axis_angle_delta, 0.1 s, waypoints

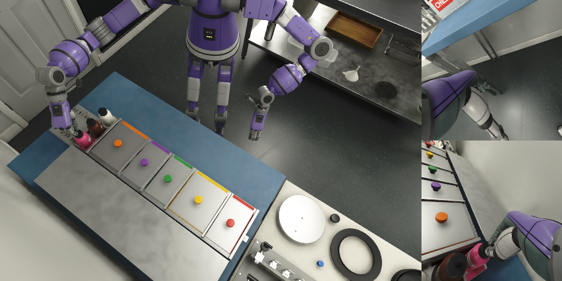R 571 -445 1018, 2 0 -100, 97 25 2, 0, tips 15 39 124, 16 57 125, 6 44 63, -10 43 56. L 273 279 750, -25 0 -97, -97 1 25, 96, tips 15 12 123, 21 -106 124, 4 -106 125, -13 -107 122. Base. Camera 961 127 1894, -45 -4 -89, -16 99 3

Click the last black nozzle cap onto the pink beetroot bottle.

right position: -0.1 -0.1 -0.1; thumb: 0.1 1.1 -0.4; index: 0.2 -1.1 -0.4; middle: 0.0 0.0 0.0; ring: 0.0 0.0 0.1
left position: -0.1 -0.1 0.0
base: 0.0 0.0 0.0
